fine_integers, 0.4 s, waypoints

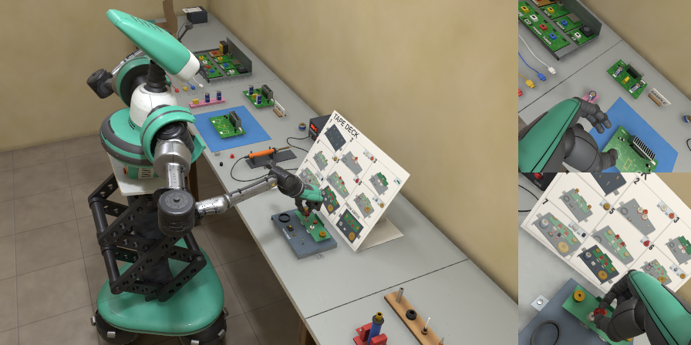R 423 -428 74, 6 2 -100, 100 8 6, 1, tips 15 35 124, 16 56 125, 7 45 63, -10 43 56, -22 42 51. L 364 424 199, 33 -72 -61, -53 -67 51, 32, tips 15 -24 124, 24 -70 125, 6 -70 125, -10 -40 66, -21 -39 60. Base. Camera -210 -1427 1096, 34 73 -60, 91 -41 2
42319,-42841,7417,21099,22826,782,87,1519,3508,12371,1606,5646,12473,651,4545,6285,-1012,4336,5569,-2196,4211,5092,36400,42440,19916,22643,-5050,6908,3175,1464,-2363,12395,2380,-7036,12540,620,-7040,12542,-985,-4020,6617,-2106,-3933,5961,0,0,0

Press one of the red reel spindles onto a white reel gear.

42344,-42847,6878,21069,22812,776,0,1719,4509,12071,1703,4741,12136,647,4542,6267,-1045,4280,5584,-2157,4210,5094,36407,42451,19909,22641,-5050,6908,3152,1483,-2302,12395,2377,-7067,12539,617,-6958,12538,-993,-4032,6556,-2154,-3923,5911,2,1,-1
